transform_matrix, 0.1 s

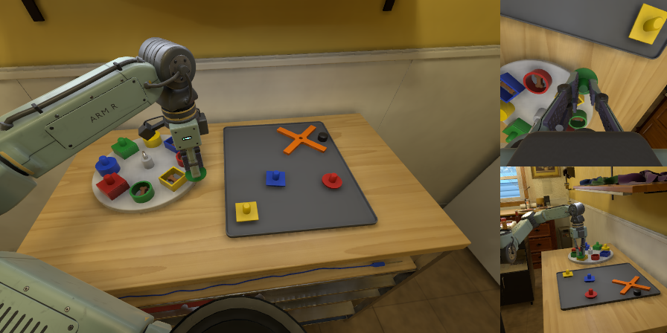R 633 77 956, 0 0 -100, -98 -22 0, 17. Base. Head -7 45. Camera 236 -10 1347, 70 -9 -71, -13 -99 0
matrix: 0.220 -0.976 0.003 0.633 -0.976 -0.220 -0.001 0.077 0.002 -0.003 -1.000 0.956; gripper: 0.017
base: 0.000 0.000 0.000
head: -0.126 0.793

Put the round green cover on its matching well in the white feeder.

matrix: 0.220 -0.976 0.000 0.626 -0.976 -0.220 0.002 0.139 -0.002 -0.001 -1.000 0.956; gripper: 0.014
